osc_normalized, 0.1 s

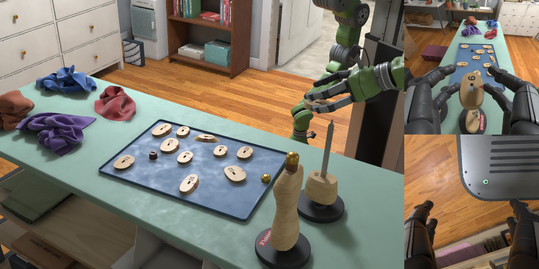R 179 -181 438, 0 0 -100, 0 100 0, 126, tips 18 -74 147, 18 74 147, -18 74 147, -18 -74 147. L 643 351 1122, 46 -74 -49, -85 -53 0, 54, tips 18 35 147, 18 -35 147, -18 -28 147, -18 30 146. Base. Camera 1377 1077 1627, -42 -74 -52, -87 50 -1

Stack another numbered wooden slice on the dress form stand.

[0.001, 0.002, 0.000, 0.000, 0.000, 0.000, -1.00, 0.000, 0.000, 0.000, 0.000, 0.000, 0.000, 0.000, 0.000, 0.000, 0.000, 0.000, 0.000, -0.051, 0.046, -0.033, 0.000, -0.006, -0.052, 0.15, 0.000, 0.000, 0.000, 0.000, 0.000, 0.000, 0.000, 0.000, 0.000, 0.000, 0.000, 0.000, 0.000, 0.000, 0.000]
